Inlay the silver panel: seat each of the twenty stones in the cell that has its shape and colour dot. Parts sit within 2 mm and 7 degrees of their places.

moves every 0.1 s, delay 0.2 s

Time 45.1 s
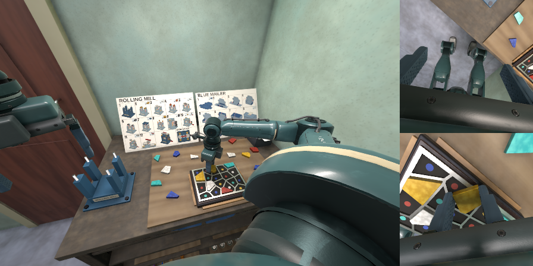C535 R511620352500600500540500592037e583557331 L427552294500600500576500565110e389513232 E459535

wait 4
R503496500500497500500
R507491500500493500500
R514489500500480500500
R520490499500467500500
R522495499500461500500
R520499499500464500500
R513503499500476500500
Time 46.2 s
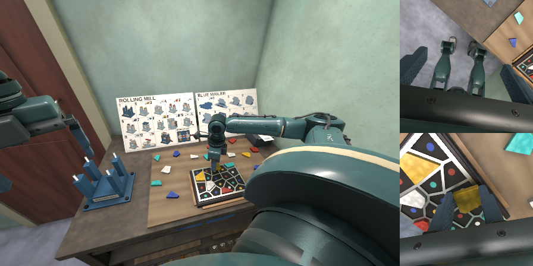C535 R518616352500600500507500600037e589550328 L427552294500600500576500565110e389513232 E459535

R506504500500488500500
R502503500500495500500
hold
R500500500
hold
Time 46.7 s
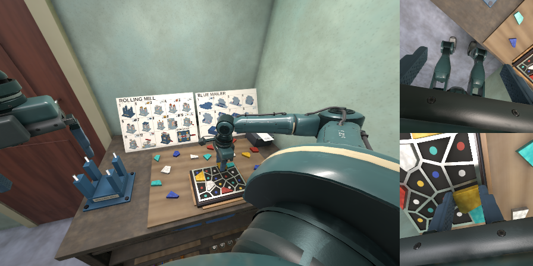C535 R522617352500600500476500597037e592547326 L427552294500600500576500565110e389513232 E459535

R500501500
R500505500
R500511500
R500515500
R500515500
R500506500
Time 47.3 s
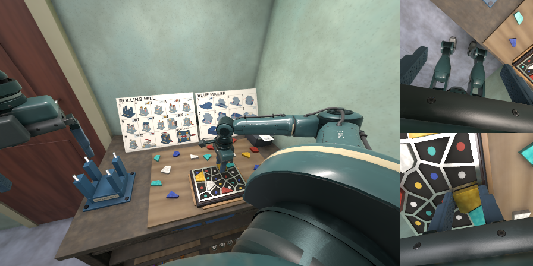C535 R522621352500600500476500597037e591548326 L427552294500600500576500565110e389513232 E459535

R500501500
hold
hold
hold
R500501499500500500510
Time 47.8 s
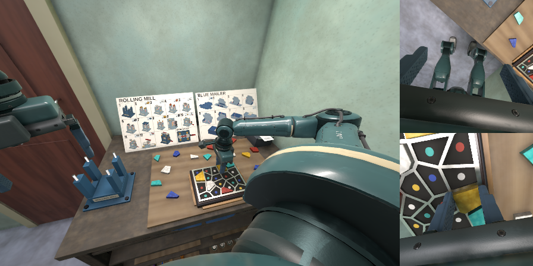C535 R522621352500600500476500597037e591549326 L427552294500600500576500565110e389513232 E459535

R500501499500500500508
R500500500
hold
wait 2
R501490501500499500506
R501479503
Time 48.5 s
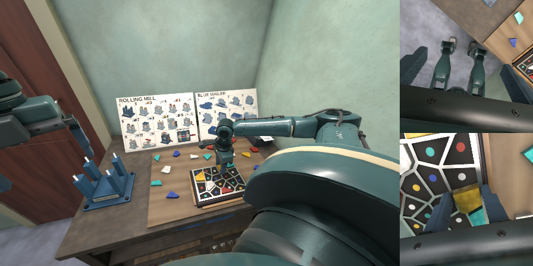C535 R522621352500600500476500597045e591549326 L427552294500600500576500565110e389513232 E459535

R504467510500496500500
R508462519500492500500
R513462532500489500500
R517467542499488500500
R520478549499488500500
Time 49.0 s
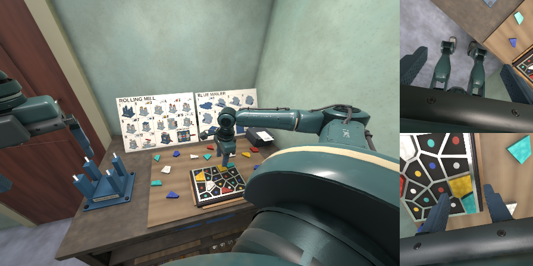C535 R525607357500600500468500595051e593545325 L427552294500600500576500565110e389513232 E459535

R522488553500488500500
R523498554501487500500
R523505554501487500500
R522515553501487499500
R521524551501487499500e474515516
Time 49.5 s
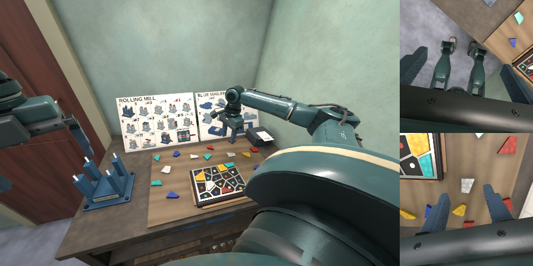C535 R536599383499600499448501585051e586550330 L427552294500600500576500565110e389513232 E459535

R519534545501487499500
R516540538501488499500
R511543526501489499500
R507539516502491499500
R503529508
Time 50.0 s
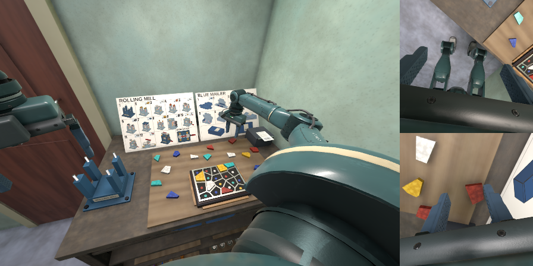C535 R546616407500600498429501571051e572558338 L427552294500600500576500565110e389513232 E459535

R501518503501498500500
R500508501
hold
hold
R501504501500499499500
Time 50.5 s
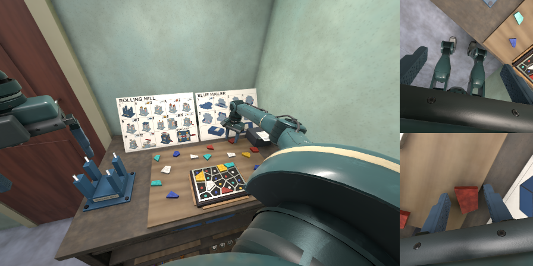C535 R547624409500600499426500567051e569561338 L427552294500600500576500565110e389513232 E459535

R501508501500498499500
R500507501
hold
hold
hold
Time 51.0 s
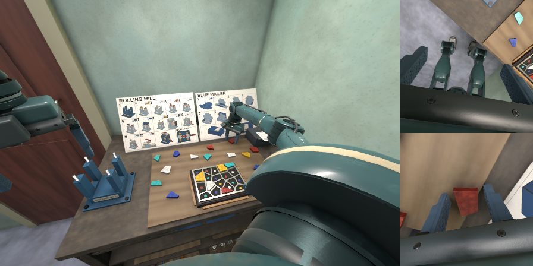C535 R547627409501600499425501566051e568562338 L427552294500600500576500565110e389513232 E459535

R500500500500500500460
R500500500500500500460
R500500500500500500460
R500500500500500500464
hold
hold
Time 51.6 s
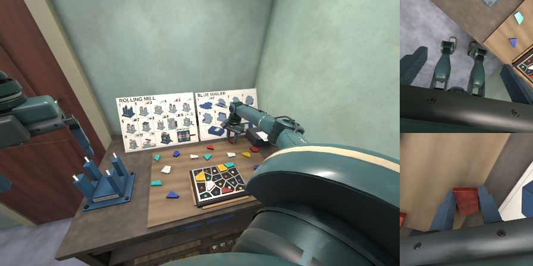C535 R547627409501600499425501566033e568562338 L427552294500600500576500565110e389513232 E459535

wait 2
R496493494500502501500
R491487485500506501500
R484484472500516500500
R477484462500528500500
R472485454500537500500
R470486450499542500500
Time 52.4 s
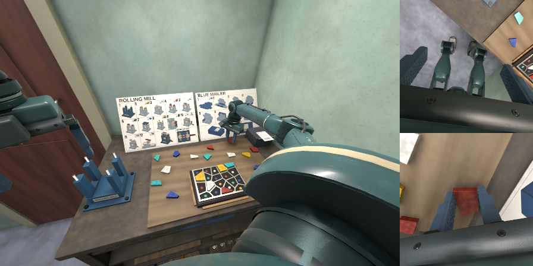C535 R541621399500600500441500581033e578559334 L427552294500600500576500565110e389513232 E459535

R469488447499544501500
R468488447499546501500
R468490446499546501500
R467492446499546500500
R467494445499546500500
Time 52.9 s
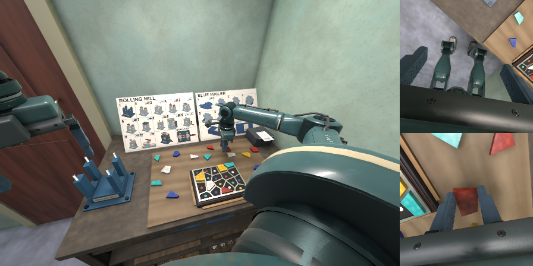C535 R526615375500600500507500600033e586554330 L427552294500600500576500565110e389513232 E459535

R466495445499547501500e493506504
R467497445499547501500e488511506
R467499447499546500500e482518509
R471503453499540500500e479523508
R477507462500533500500e480522506
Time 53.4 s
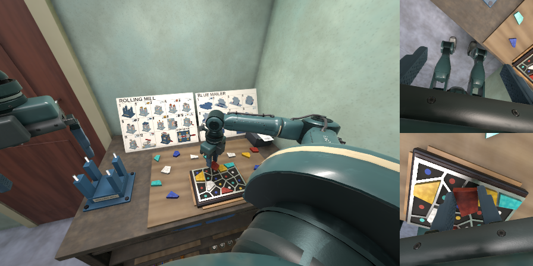C535 R508612344500600500583500556033e582559332 L427552294500600500576500565110e389513232 E459535

R485509475500522500500
R492509488500512500500
R497506496
hold
R500501500
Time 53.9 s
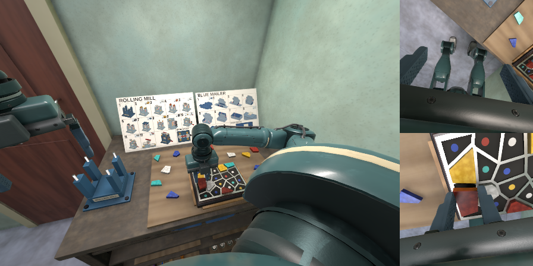C535 R501616333500600500597499524033e575566334 L427552294500600500576500565110e389513232 E459535

hold
hold
hold
R500503500
R500507500
R500508500
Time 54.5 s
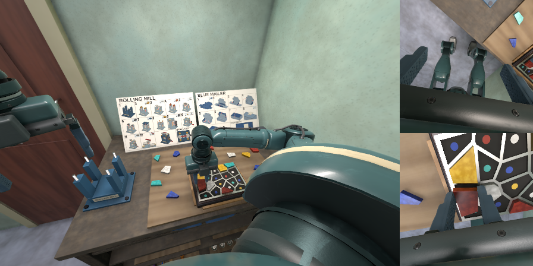C535 R500616333500600500597500524033e575566333 L427552294500600500576500565110e389513232 E459535

R500505500
R500502500
R500501500
hold
hold
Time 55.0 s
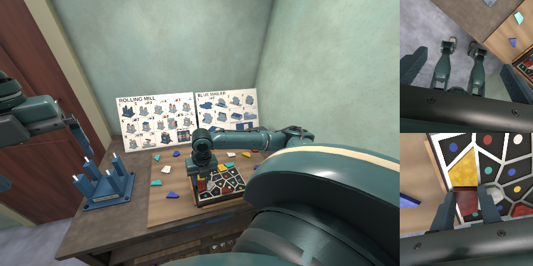C535 R500619332500600500597500524033e576567333 L427552294500600500576500565110e389513232 E459535

R500500500500501500510
R500500500500501500507
hold
hold
R500499500
R500497500
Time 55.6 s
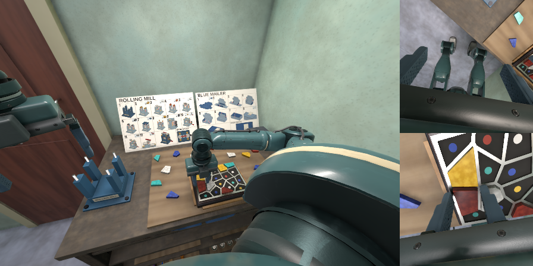C535 R500619333500600500597500523040e576567333 L427552294500600500576500565110e389513232 E459535

R500495500
hold
hold
hold
R501500497500500500472
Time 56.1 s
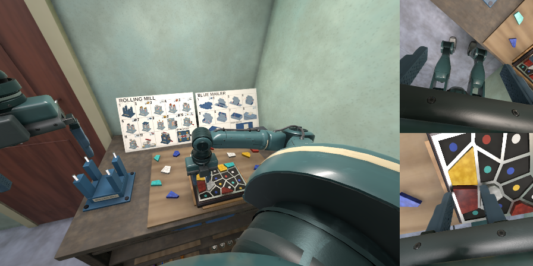C535 R501618333500600500597500523040e576567333 L427552294500600500576500565110e389513232 E459535

R501501495
R501502494
R501504494
R501508496
R501511499
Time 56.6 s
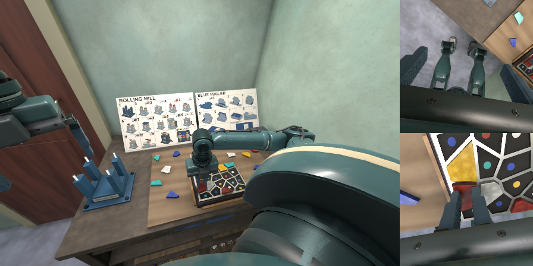C535 R501619330500600500597500523012e576567333 L427552294500600500576500565110e389513232 E459535

R501508499499500500500
R501502499
R501501499
hold
hold
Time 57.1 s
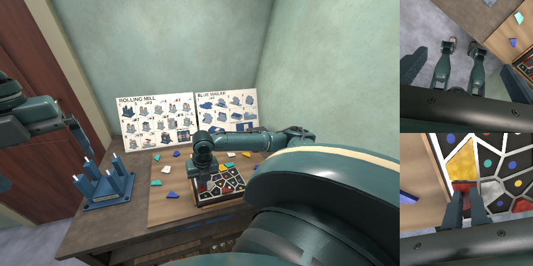C535 R501619330500600500597500523012e576567333 L427552294500600500576500565110e389513232 E459535

R504492504500500500540
R509484511500500500540
R519482525500500500540
R528486537499500500535
R536493547
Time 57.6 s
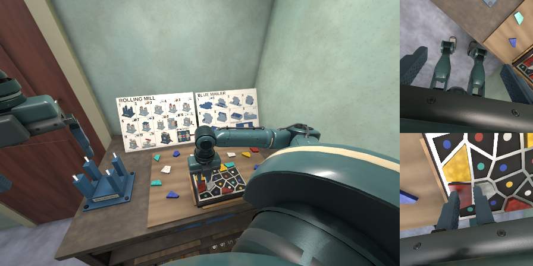C535 R507614337500600500597500523035e580562332 L427552294500600500576500565110e389513232 E459535

R540500551
R541505552
R541508552501501500500
R540512552
R539515549
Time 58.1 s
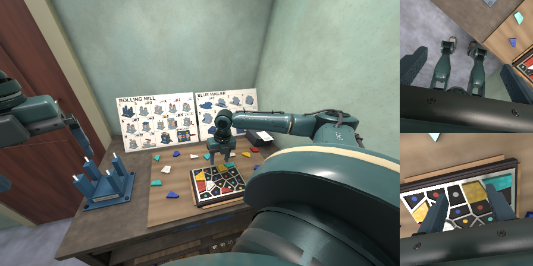C535 R525615361500600499597500523057e591548326 L427552294500600500576500565110e389513232 E459535

R534517542
R527518533
R517516521
R508512511
R502507504
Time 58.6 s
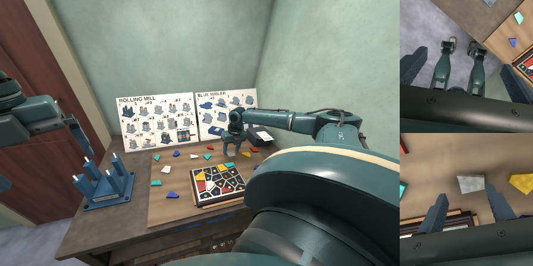C535 R542623381500600499597500523057e591550326 L427552294500600500576500565110e389513232 E459535

hold
hold
hold
hold
R500504500
R500508500
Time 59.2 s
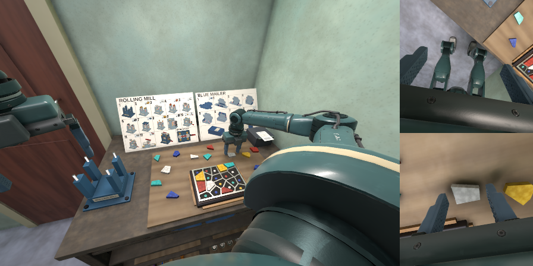C535 R542625381500600499597500523057e590551327 L427552294500600500576500565110e389513232 E459535

R500508500
hold
hold
hold
R500500499500500500460
R500500500500500500460
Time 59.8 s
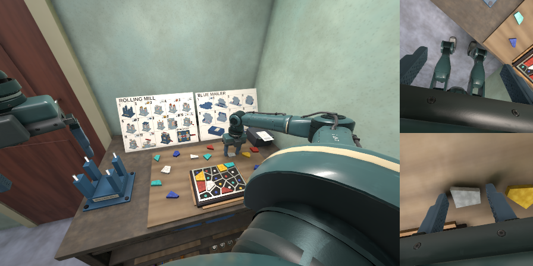C535 R542627381500600499597500523057e590552327 L427552294500600500576500565110e389513232 E459535

R500500500500500500460
R500500500500500500460
R500500500500500500490
R500500500500500500490
R500500500500500500490
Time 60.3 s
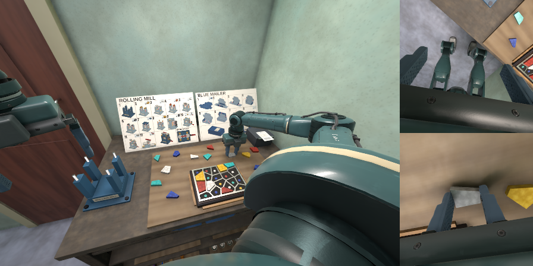C535 R542627381500600499597500523039e590552327 L427552294500600500576500565110e389513232 E459535

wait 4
R498493497500498500500
R494486493500494500500
R488480486500482500500
R482479479500469500500
R477478473500458500500
R474479470499452500500
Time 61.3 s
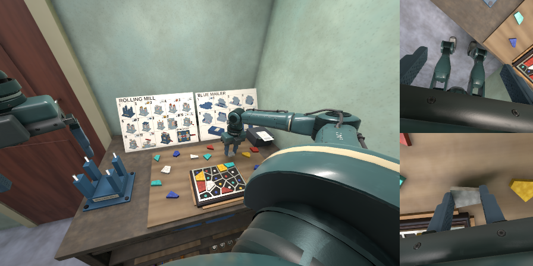C535 R536619374500600500585500553039e591549326 L427552294500600500576500565110e389513232 E459535

R473482468499450500500
R472486466500450500500
R471491465500450500500
R471496466500451500500
R476506472499457500500
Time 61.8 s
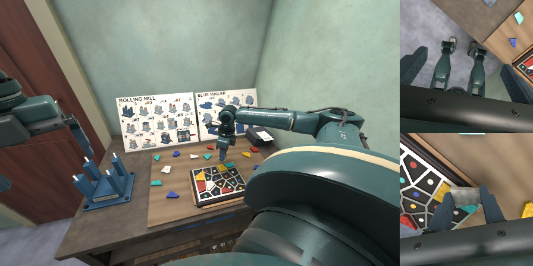C535 R523611359501600500520500598039e591549327 L427552294500600500576500565110e389513232 E459535

R483513480500465500500e492510505
R491514489500478500500
R496510496500489500500
R499506499
hold
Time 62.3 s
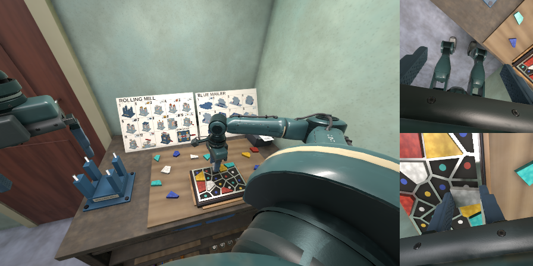C535 R515616350501600500467500595039e587554329 L427552294500600500576500565110e389513232 E459535

hold
R501500500500500500500
hold
R500501500
R499505500
R500510500
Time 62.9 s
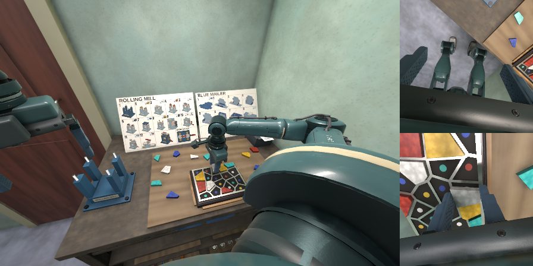C535 R515617350501600500467500594039e587554329 L427552294500600500576500565110e389513232 E459535

R500515500
R500515500
R500506500
R500501500
hold
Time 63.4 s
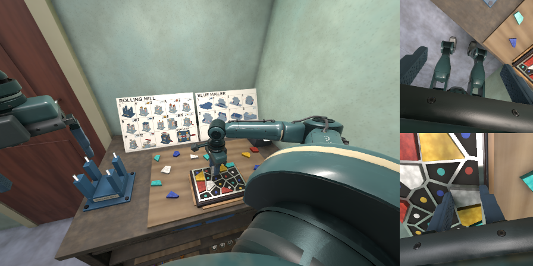C535 R515621350501600500467500594039e586556330 L427552294500600500576500565110e389513232 E459535

R500500500
hold
hold
R500500500500500500510
R500500500500500500508
hold
